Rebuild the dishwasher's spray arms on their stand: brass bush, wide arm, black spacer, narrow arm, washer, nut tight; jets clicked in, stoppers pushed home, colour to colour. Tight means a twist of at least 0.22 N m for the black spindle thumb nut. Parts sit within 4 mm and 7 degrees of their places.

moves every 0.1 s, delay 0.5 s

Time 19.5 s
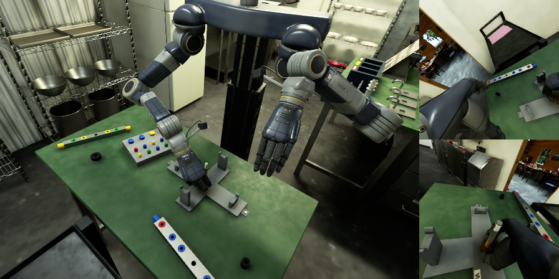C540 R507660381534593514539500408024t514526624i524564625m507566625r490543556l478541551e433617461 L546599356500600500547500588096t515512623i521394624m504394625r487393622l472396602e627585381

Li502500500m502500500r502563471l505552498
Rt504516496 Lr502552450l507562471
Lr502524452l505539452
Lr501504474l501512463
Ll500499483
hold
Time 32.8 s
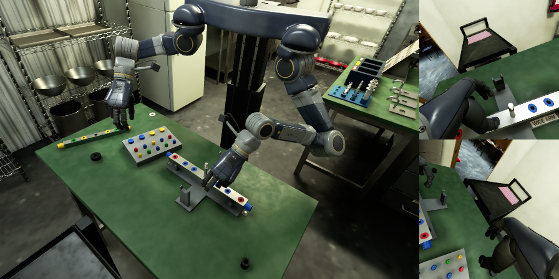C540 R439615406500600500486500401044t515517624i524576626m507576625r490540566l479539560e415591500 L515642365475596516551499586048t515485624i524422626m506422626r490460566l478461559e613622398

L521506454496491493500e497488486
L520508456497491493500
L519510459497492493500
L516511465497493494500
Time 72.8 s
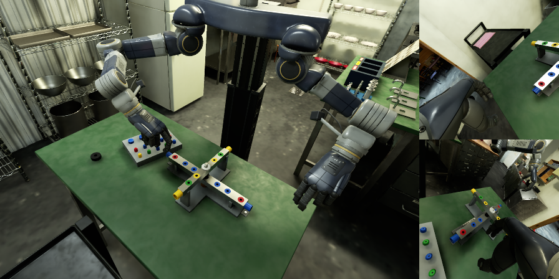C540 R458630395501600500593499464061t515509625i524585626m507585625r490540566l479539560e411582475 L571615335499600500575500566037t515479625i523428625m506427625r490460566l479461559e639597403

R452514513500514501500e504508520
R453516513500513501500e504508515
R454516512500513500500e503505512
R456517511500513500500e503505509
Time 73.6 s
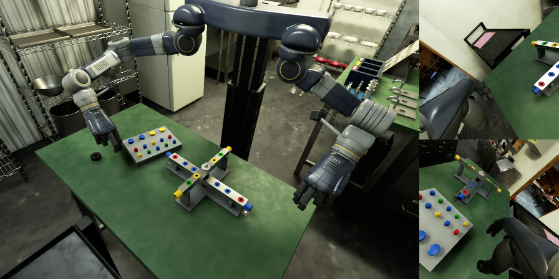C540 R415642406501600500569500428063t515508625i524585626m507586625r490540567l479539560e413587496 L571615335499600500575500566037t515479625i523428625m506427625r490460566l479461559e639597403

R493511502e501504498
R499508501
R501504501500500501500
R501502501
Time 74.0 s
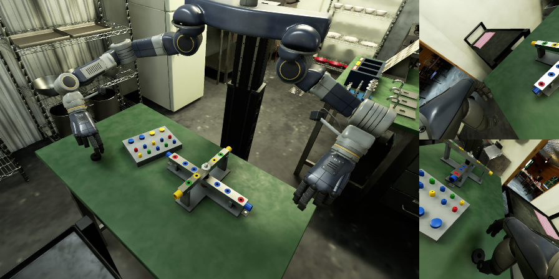C540 R400649410501600500558500418063t515508625i524585626m507586625r490540567l479539560e414590498 L571615335499600500575500566037t515479625i523428625m506427625r490460566l479461559e639597403

hold
hold
hold
hold
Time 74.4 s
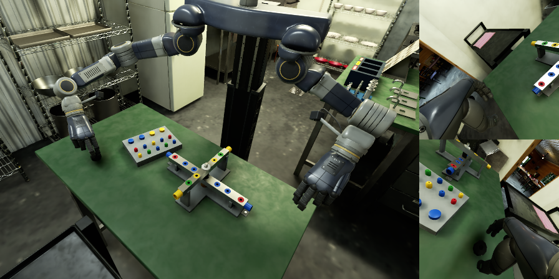C540 R398653410500600500556500417063t515508625i524585626m507586625r490540567l479539560e415591497 L571615335499600500575500566037t515479625i523428625m506427625r490460566l479461559e639597403

hold
R502499500
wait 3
R500507501t500505500i500495500m500495500
R501515500
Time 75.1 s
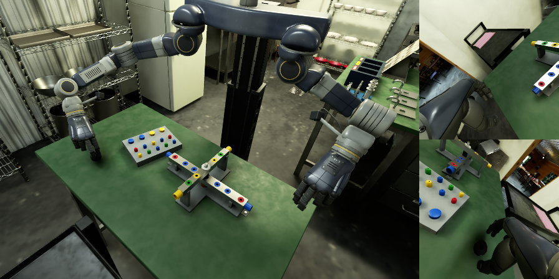C540 R398653410500600500556500417063t515508625i524585626m507586625r490540567l479539560e415592497 L571615335499600500575500566037t515479625i523428625m506427625r490460566l479461559e639597403

R501517500m500495500
R501515500t500504500i500495500m500495500
R501510501t500504500i500495500m500495500
R501506501t500504500i500495500m500495500
R500503501t500504500i500495500m500495500
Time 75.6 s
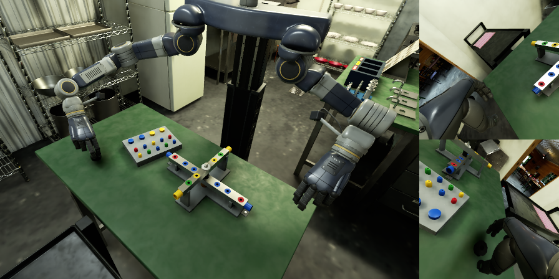C540 R398656410500600500556500417058t515510625i524583626m507583625r490540567l479539560e415593497 L571615335499600500575500566037t515479625i523428625m506427625r490460566l479461559e639597403

Rt500504500i500494500m500495500
Rt500504500i500494500m500495500
Rt500505500i500494500m500495500
Rt500505500i500494500m500495500
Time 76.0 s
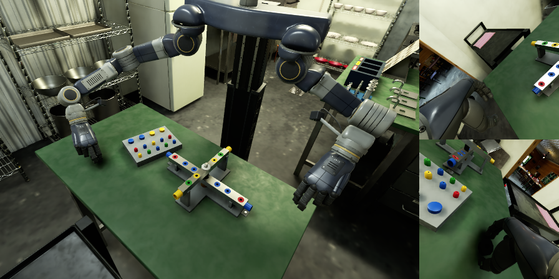C540 R398662410500600500556500417047t515515625i524577626m507577625r490540567l479539560e416596496 L571615335499600500575500566037t515479625i523428625m506427625r490460566l479461559e639597403

Rt500501500i500499500m499500500
Rt500506499i499497499m500498499r500500499l500500499
Rt501512497i499495498m500496498r500500497l501500497
Rt501516497i499493498m500493498
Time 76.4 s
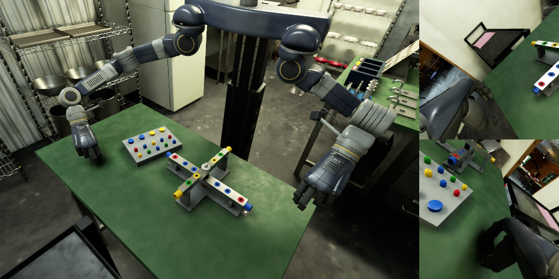C540 R398662410500600500556500417037t515519625i524571626m506571625r490540567l479539560e416596496 L571615335499600500575500566037t515479625i523428625m506427625r490460566l479461559e639597403

Ri499493498r500500497l501501497
Rt501515497i499492498m500493498r500500497l501500497
R500496501r500500497l500500498
R501492501r500500497l500500498
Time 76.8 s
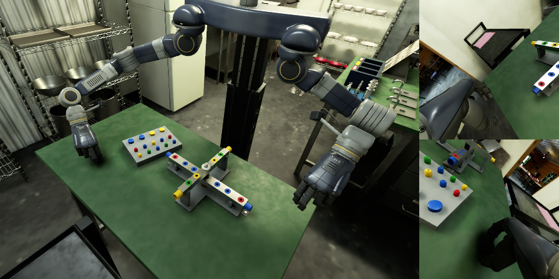C540 R398662410500600500556500417033t515521625i524568626m506569625r490540566l478539559e416596496 L571615335499600500575500566037t515479625i523428625m506427625r490460566l479461559e639597403

R506486500500499500500e497492502
R512481498500497500500r500501497l500501498e496489502
R524478495500495500500e497490502
R535478492500493500500e497492500
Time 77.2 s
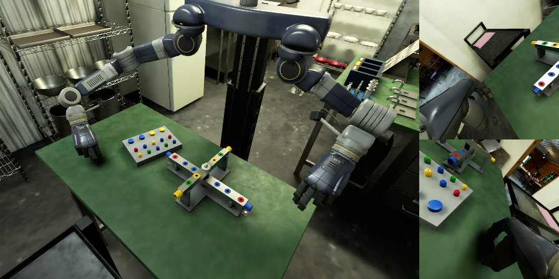C540 R398662410500600500556500417032t515522624i524568625m506569625r490540562l479540556e416596496 L571615335499600500575500566037t515479625i523428625m506427625r490460566l479461559e639597403

R543479490500491499500r500501498l500501498e497493497
R547479489500490499500e496492493
R549480489500489500500e496492490
R549481489500489500500t502514497r499501499e496493486
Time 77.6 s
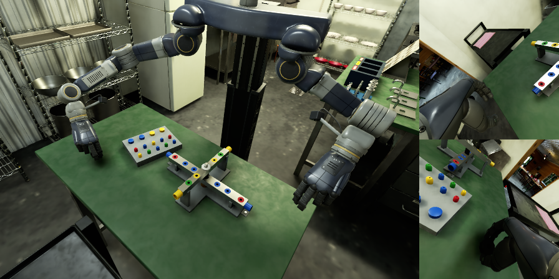C540 R402655409500600500559500419032t515522624i524568625m507569625r490541559l479540553e415592497 L571615335499600500575500566037t515479625i523428625m506427625r490460566l479461559e639597403

R549481488500489500500e496493481
R550482488500489499500e496492477
R551483489500489499500e496490475
R551484489500489500500
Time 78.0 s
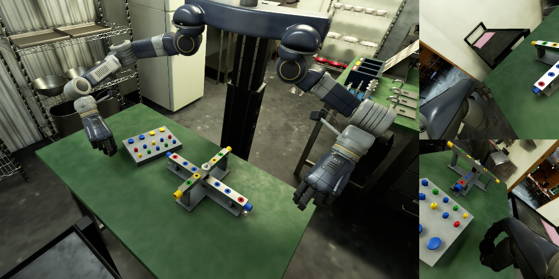C540 R421646404500600500570500428032t515522624i524568625m507569625r490542556l478541551e413589495 L571615335499600500575500566037t515479625i523428625m506427625r490460566l479461559e639597403

R551486488499489500500
R551487488499489499500e503496463
R551488488500489499500e505492459
R552489488500489500500e508493457
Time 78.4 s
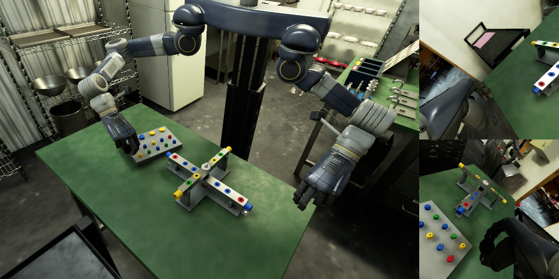C540 R443638398500600501581500441032t515522624i524568625m507569625r490542556l478541551e411585485 L571615335499600500575500566037t515479625i523428625m506427625r490460566l479461559e639597403

R552491488500488500500e511495457
R551492488500488500500e515496456
R549493489499489500500e519496457
R546495490499490500500e521496460
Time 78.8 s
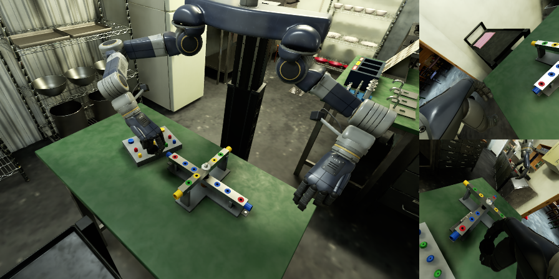C540 R466632392500600500590500456032t515522624i524568625m507569625r490542556l478541551e412582469 L571615335499600500575500566037t515479625i523428625m506427625r490460566l479461559e639597403

R540497492500492499500e521499466
R532499493500493499500e519500473
R521503496499495500500e513504484
R511506499e508506492
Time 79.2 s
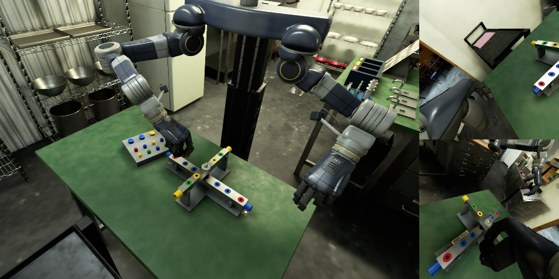C540 R489628386499600501596501473032t515522624i524568625m507569625r490542556l478541551e419579449 L571615335499600500575500566037t515479625i523428625m506427625r490460566l479461559e639597403

R504506500500499499500e503503497
R500505501e501502499
Re500504501
hold
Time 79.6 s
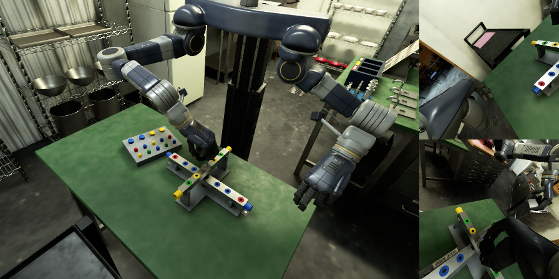C540 R506628382499600501599501485032t515522624i524568625m507569625r490542556l478541551e427579437 L572615335499600500575500566037t515479625i523428625m506427625r490460566l479461559e639597403

R500500502
hold
hold
hold
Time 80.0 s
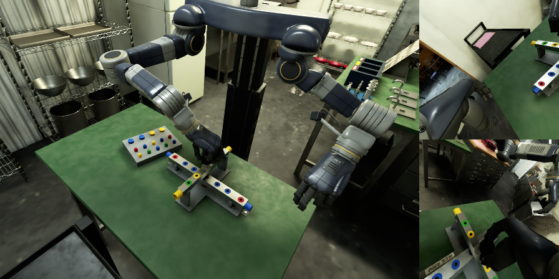C540 R508630381500600501599500487032t515522624i524568625m507569625r490542556l478541551e428580436 L571615335499600500575500566037t515479625i523428625m506427625r490460566l479461559e639597403

hold
hold
R499499502
hold
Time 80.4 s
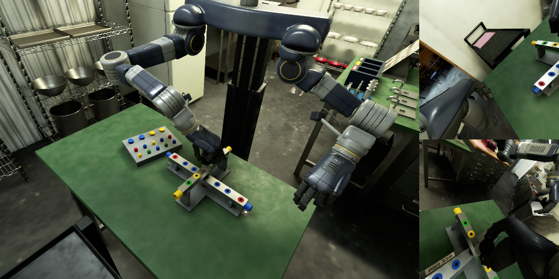C540 R508630382500600501599500487032t515522624i524568625m507569625r490542556l478541551e428581436 L572615335499600500575500566037t515479625i523428625m506427625r490460566l479461559e639597403

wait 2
R499502502
R500504502
R500504502
R500504502
R500504502
R500504502
R499502501
R499500501
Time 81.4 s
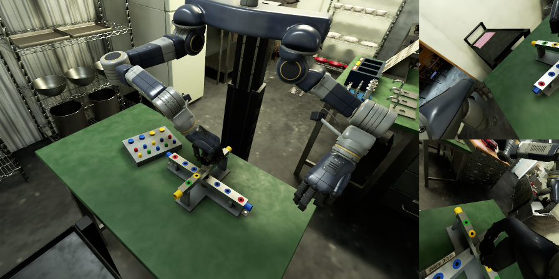C540 R508632382500600500599500487032t515522624i524568625m507569625r490542556l478541551e428581437 L572615335499600500575500566037t515479625i523428625m506427625r490460566l479461559e639597403

hold
hold
R499501501
R499502501499501500500
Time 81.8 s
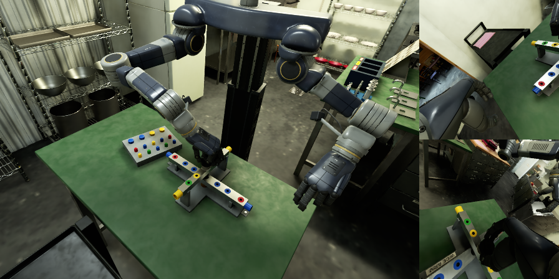C540 R508634382500600501599500487032t515522624i524568625m507569625r490542556l478541551e428583437 L572615335499600500575500566037t515479625i523428625m506427625r490460566l479461559e639597403

R499502501
R499502501
Rm499492497r500501500l500501500
R499502501
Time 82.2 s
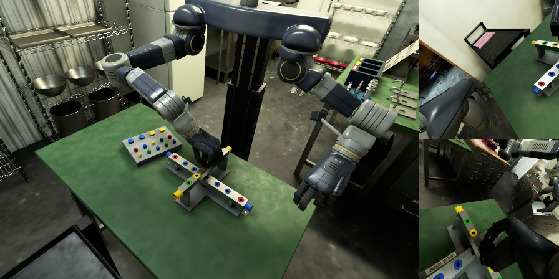C540 R508634382500600501599500487031t516522624i524568625m507569625r490542556l478541551e428583437 L572615335499600500575500566037t515479625i523428625m506427625r490460566l479461559e639597403

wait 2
R499501501500506500500t501521495i499489498m500490497
R499501501500514500500t501522494i499489497m500489496e493493506
R498502501500523500500t501523494
R498502501500529500500i498489497
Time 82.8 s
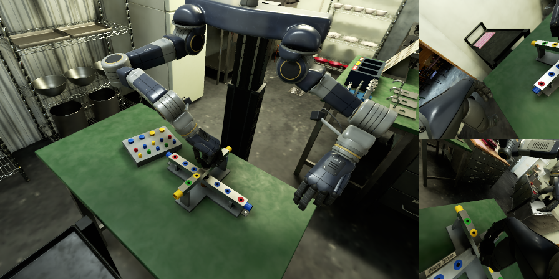C540 R508634382500600500599500486031t516522624i524568625m506569625r490543556l478542551e428583437 L572615335499600500575500566037t515479625i523428625m506427625r490460566l479461559e639597403

R498501501500532500500
R498501501500532500500m499488496
R498502501500531500500t503522494
R498502502500531501500
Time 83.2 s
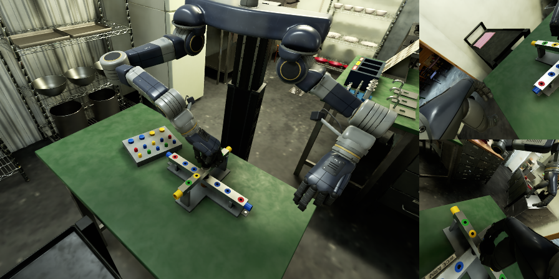C540 R508634382500600500594500467030t515523624i524567625m507569625r490543556l478542551e425580440 L572615335499600500575500566037t515479625i523428625m506427625r490460566l479461559e639597403

R498502502500530501500e506501492
R498502502500527500500
R498501502500517500500
hold
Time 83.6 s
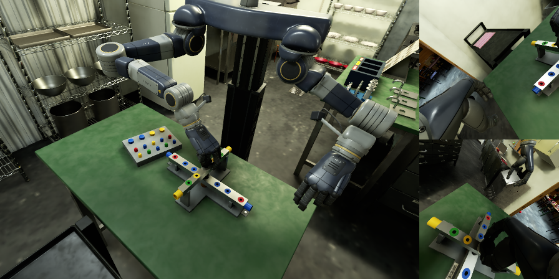C540 R508634382500600500569500427030t515523624i524567625m506569625r490543556l478542551e423575441 L572615335499600500575500566037t515479625i523428625m506427625r490460566l479461559e639597403

hold
hold
Rt501511498i499494499m500494499
R498500502500498500500t500499500i500499500m500499500
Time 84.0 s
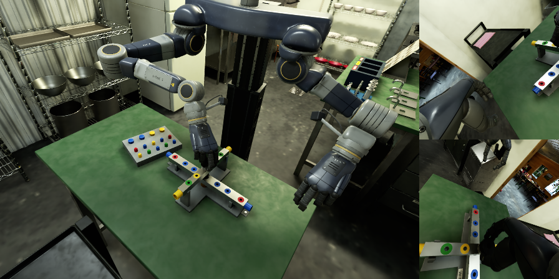C540 R508634382500600500538500408030t515523624i524568625m506569625r490543556l478542551e425577438 L572615335499600500575500566037t515479625i523428625m506427625r490460566l479461559e639597403

R497499502500495500500t500498500i500501500m500501500
R497499502501492500500t500498500i500502500m500502500e498491502
R498500502501482501500t499497500i500503500m500503500
R499500502500471501500t499496500i500503500m500503500
R500499502500467500500t500498500i500502499e496490504
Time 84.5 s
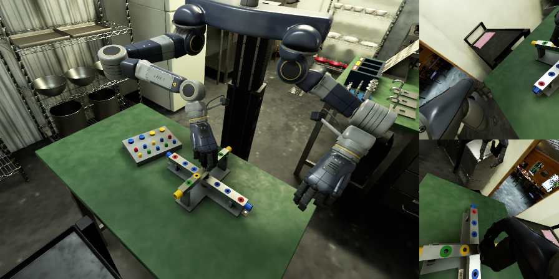C540 R508634382500600499539499408032t516522624i524569626m506570625r490543556l478542551e425576438 L572615335499600500575500566037t515479625i523428625m506427625r490460566l479461559e639597403

R500499501500467499500
R500499501500467499500e502509498
R500499501500464499500i499502500r500500503l500500503e506515494
R500499501499461500500r500499504l500499504
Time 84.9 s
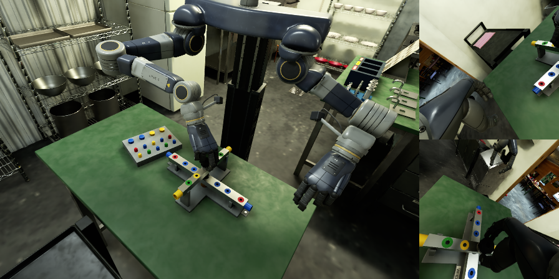C540 R508634382499600500557501418038t516520624i524573626m506573626r490543556l478542551e424573439 L571615335499600500575500566037t515479625i523428625m506427625r490460566l479461559e639597403

R500500502499458500500t499500500r501496505l501497506e518516481
R500500502500454500500r500498505l501498503
R500499501500451500500m500501500r500500504e532504469
R500500502500450500500r500501503l500500502
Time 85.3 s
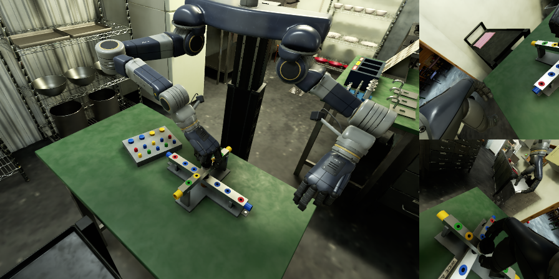C540 R507634381500600500593500463041t516518624i524574625m506575626r490543557l478542552e424575439 L571615335499600500575500566037t515479625i523428625m506427625r490460566l479461559e639597403

R500500502500451500500r500500502e540493469
R500500502500451500500r500500502
R499499501499453500500l501500501
R499499501499459501500r500500501e537492482
